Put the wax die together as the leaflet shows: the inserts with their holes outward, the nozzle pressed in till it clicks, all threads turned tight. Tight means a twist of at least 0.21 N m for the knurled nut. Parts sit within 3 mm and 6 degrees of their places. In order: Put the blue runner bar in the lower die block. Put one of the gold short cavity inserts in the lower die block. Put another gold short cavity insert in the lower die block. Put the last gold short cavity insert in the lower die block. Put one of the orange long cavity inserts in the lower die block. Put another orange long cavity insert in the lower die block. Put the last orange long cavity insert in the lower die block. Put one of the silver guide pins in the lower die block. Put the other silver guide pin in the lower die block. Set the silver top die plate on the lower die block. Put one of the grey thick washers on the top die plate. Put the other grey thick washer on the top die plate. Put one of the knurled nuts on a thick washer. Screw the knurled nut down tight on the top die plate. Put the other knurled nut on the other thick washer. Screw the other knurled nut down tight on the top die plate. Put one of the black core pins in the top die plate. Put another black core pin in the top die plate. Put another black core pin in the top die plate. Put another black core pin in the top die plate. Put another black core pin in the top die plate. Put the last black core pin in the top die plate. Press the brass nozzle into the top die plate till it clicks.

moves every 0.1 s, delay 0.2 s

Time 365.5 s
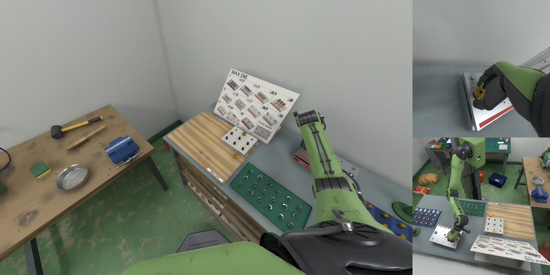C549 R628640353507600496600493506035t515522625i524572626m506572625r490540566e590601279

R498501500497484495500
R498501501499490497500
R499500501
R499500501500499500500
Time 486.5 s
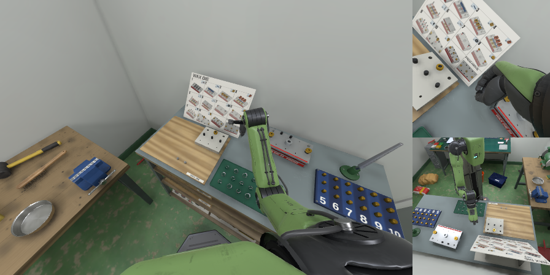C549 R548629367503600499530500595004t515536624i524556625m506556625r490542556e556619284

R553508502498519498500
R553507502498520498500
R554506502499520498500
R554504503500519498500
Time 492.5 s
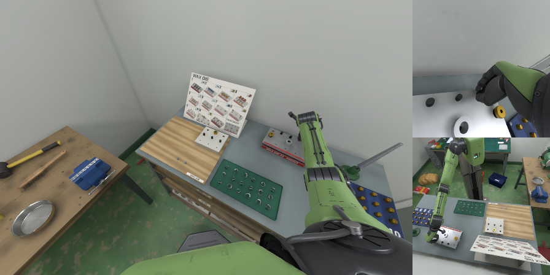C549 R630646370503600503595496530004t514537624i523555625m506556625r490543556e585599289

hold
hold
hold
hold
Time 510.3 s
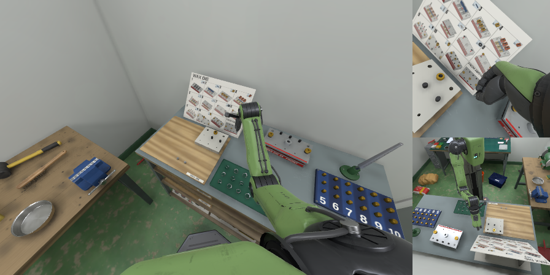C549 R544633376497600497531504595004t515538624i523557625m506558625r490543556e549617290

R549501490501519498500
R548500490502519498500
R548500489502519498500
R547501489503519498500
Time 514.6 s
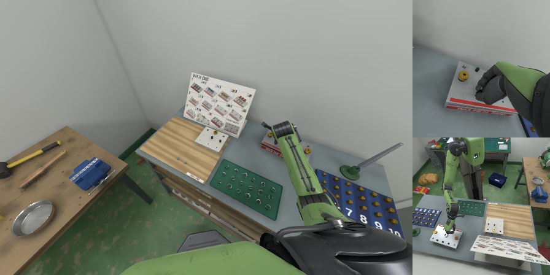C549 R594645364504600508580492560004t515538624i523557625m506558625r490543556e580614272

R500503500500499500500
R500505500
R499506500500499500500
R499505500500499500500
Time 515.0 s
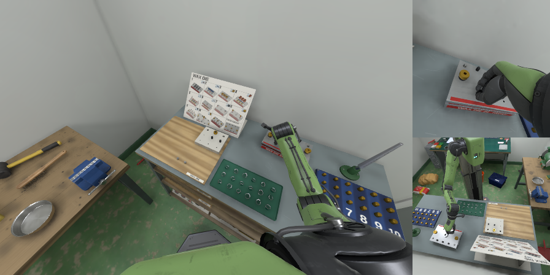C549 R594647364504600508579492560004t515538624i523557625m506558625r490543556e580614272

hold
R500501500
hold
hold
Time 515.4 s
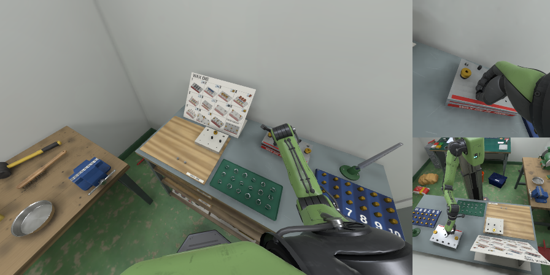C549 R594648364504600508579492561004t515538624i523557625m506558625r490543556e580614272

Rt500505499i500496499m500497499
Rt500499500i500499500m500499500
Rt500498500i500502500m500502500
Rt500498500i499503500m500503500
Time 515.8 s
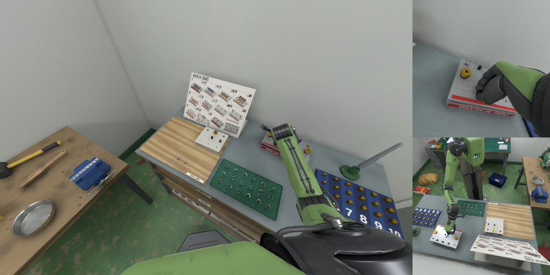C549 R594648364504600508579492561005t515537624i524557626m506558625r490543556e580614272

Rt500497500i500504500m500504500
Rt500494500i500505500m500506500r500499503
Rt500493500m500504500r500499505
Rt500493500m500502500r500499505
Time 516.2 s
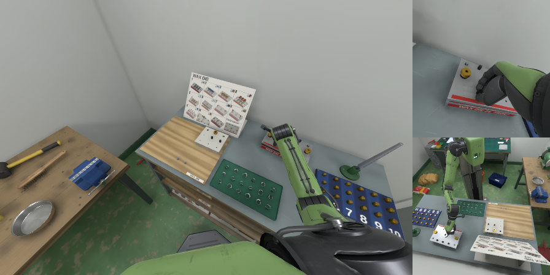C549 R594648364504600508579492561012t515535624i524561626m506562625r490543556e580614271

Rt500494501r500499506
Rr500499505
Rm500500501r500499504
Rr500499503
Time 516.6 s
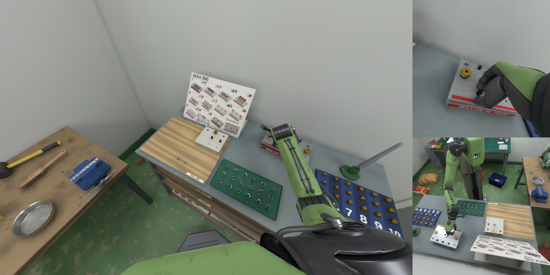C549 R594648364504600508579492561020t515529624i524564626m506564625r490541563e580614272

Rt501498500
Rr500500501
Rt501499500
R500497500
R500489500500501499500
R498482497499503499500t500501500
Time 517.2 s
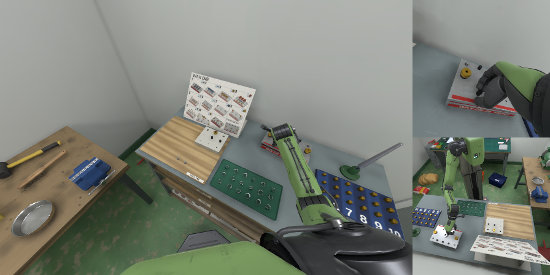C549 R594648364504600508579492561021t515528624i524564626m506564626r490540566e580614272

R495479491497506501500
R492483483495508502500t500502500
R489489478495508502500
R489495477496506501500
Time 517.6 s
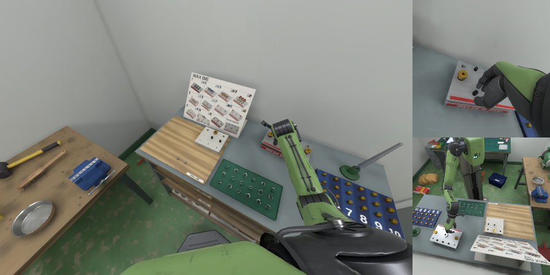C549 R592641360503600504583495556020t516529624i524564626m506564626r490540566e580613273

R490498480
R494499487
R497499495499500500500
hold
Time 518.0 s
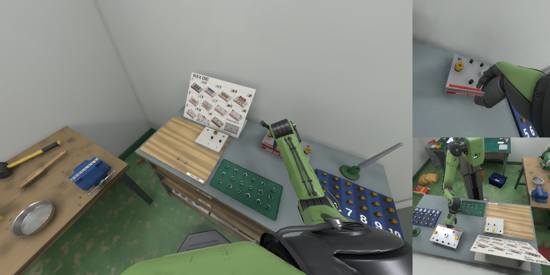C549 R588639352503600500586498551020t516530624i524564626m506564626r490540566e581614270

hold
hold
hold
B500500501
B500500508
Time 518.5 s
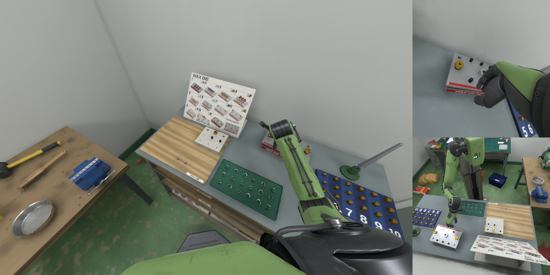C549 R588639352502600500586498551020t516530624i524564626m506564626r490540566e581614270

B500500521
R499500500 B500500537
B500500551
R498500501 B500500562
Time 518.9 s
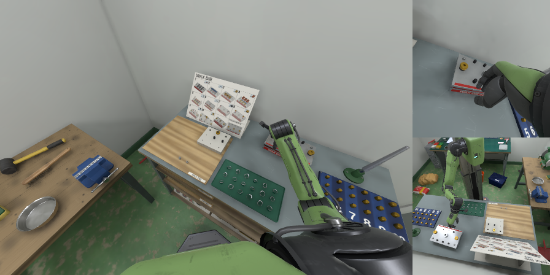C549 R588639352502600500586498551019t516530624i524564626m506564626r490540566e580614270

B500500571
R499500500500499500500 B500500576
B500500578
B500500576
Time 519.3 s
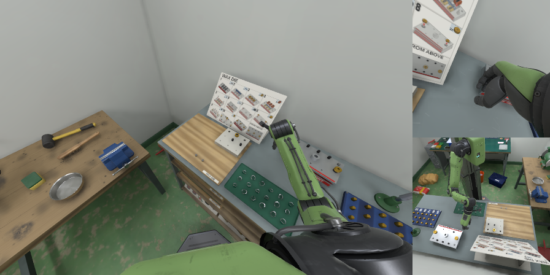C549 R587639352502600500586498552019t516530624i524564626m506564626r490540566e580614270

R500499500 B500500572
B500500563
B500500552
B500500539
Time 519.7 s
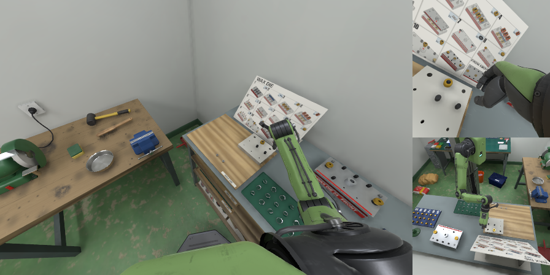C549 R587639352502600500585498552019t516530624i524564626m506564626r490540566e581614270

R501500499 B500500524
R501500499500501500500
R501500499
hold
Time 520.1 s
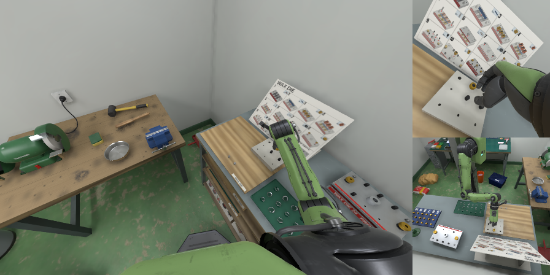C549 R588639352503600499586498552019t516530624i524564626m506564626r490540566e581614270

hold
hold
R498506502500499501500t499499500i500501500m500501500
R497512504500497501500
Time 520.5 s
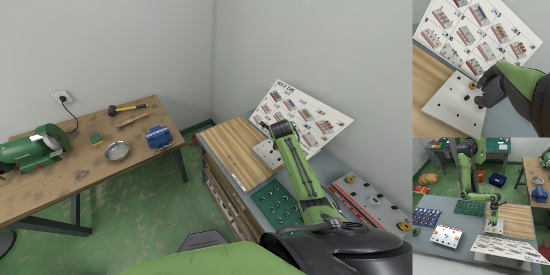C549 R588639352502600499586498551019t516530624i524564626m506564626r490540566e581614270

R497517505500496501500
R497518504501496501500
R498515502
R499510501500498501500
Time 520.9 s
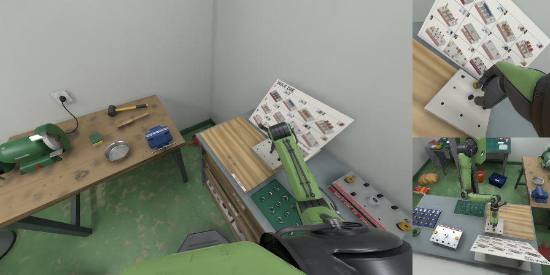C549 R587645354501600500583499555021t515529624i524565626m506565626r490540566e579616269

R499505501
hold
R500500500
hold
